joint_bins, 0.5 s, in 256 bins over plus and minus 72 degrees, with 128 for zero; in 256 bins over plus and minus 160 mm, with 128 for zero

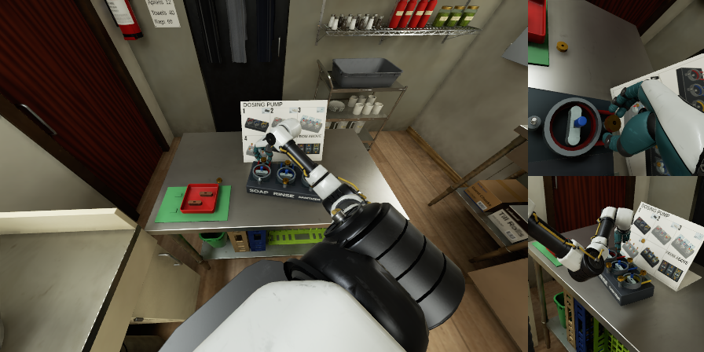R joints 14 41 94 48 -71 -12, 499 -429 105, -1 -1 -100, 97 25 -1, 32, tips 15 23 124, 24 71 126, 7 71 125, -10 40 66, -21 39 60. Torso joints 444. Base. Head -40 50. Camera 50 -56 682, 49 -41 -77, -64 -77 0

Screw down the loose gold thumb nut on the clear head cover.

166 120 79 153 83 27 85 128 128 128 128 128 128 128 128 128 128 128 128 128 128 128 128 128 128 128 128 128
